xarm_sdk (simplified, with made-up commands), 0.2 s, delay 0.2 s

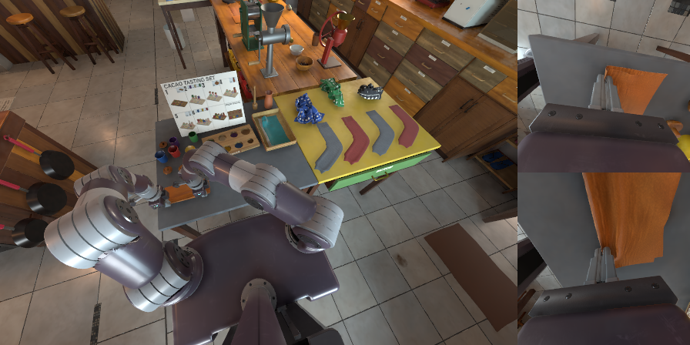R 412 151 14, 0 1 -100, 100 0 0, 2. L 412 336 14, 0 0 -100, 100 -1 0, 2. Base. Camera 4 -17 844, 47 -15 -87, -30 -96 0
right.set_servo_cartesian([412.4, 151.0, 13.8, 179.7, -0.3, 89.9])
right.set_gripper_position(18)
left.set_servo_cartesian([412.4, 335.6, 13.8, 180.0, -0.1, 89.6])
left.set_gripper_position(20)
base.move(0.0, 0.0, 0.0)

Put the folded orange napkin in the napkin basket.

right.set_servo_cartesian([422.4, 151.3, 41.8, 179.7, -0.3, 89.8])
right.set_gripper_position(0)
left.set_servo_cartesian([423.7, 335.2, 40.5, 179.8, -0.1, 89.4])
left.set_gripper_position(39)
base.move(0.1, 0.0, 0.0)
